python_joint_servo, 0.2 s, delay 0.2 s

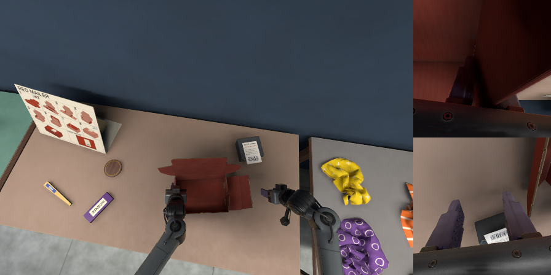R joints -27 9 15 106 -53 -54 40, 292 -281 129, 26 19 -95, -8 98 18, 52. L joints -21 1 -27 81 34 -26 -3, 327 153 37, 56 15 -81, -3 99 17, 22. Torso joints 669. Base. Head 0 69. Camera 216 0 996, 36 0 -93, 0 -100 0
right.servo_j([-0.474, 0.162, 0.255, 1.851, -0.922, -0.951, 0.701])
right.gripper.move(0.052)
left.servo_j([-0.370, 0.011, -0.476, 1.409, 0.598, -0.462, -0.052])
left.gripper.move(0.022)
torso.move(0.669)
base.move(0.000, 0.000, 0.000)
head.move(0.001, 1.200)

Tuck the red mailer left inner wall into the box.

right.servo_j([-0.474, 0.162, 0.254, 1.850, -0.919, -0.951, 0.699])
left.servo_j([-0.378, 0.020, -0.468, 1.431, 0.581, -0.473, -0.045])
left.gripper.move(0.017)
